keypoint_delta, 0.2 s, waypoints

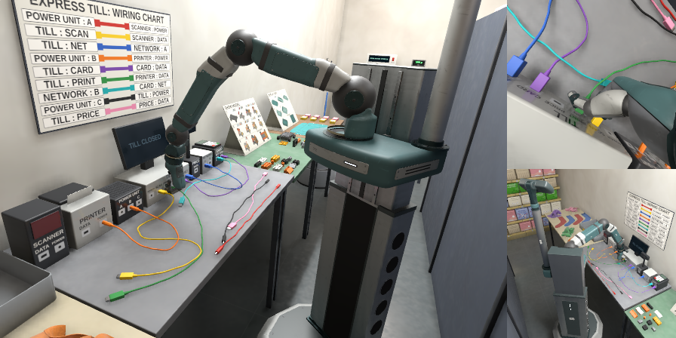R -301 503 1056, -64 69 35, 57 72 -38, 0, tips 63 49 110, 19 44 118, 5 37 70. Base. Camera 1343, 2 36 93, 100 -5 0

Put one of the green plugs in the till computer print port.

R501497495503505498504505498t502500499i501499499m500500500 B500500500
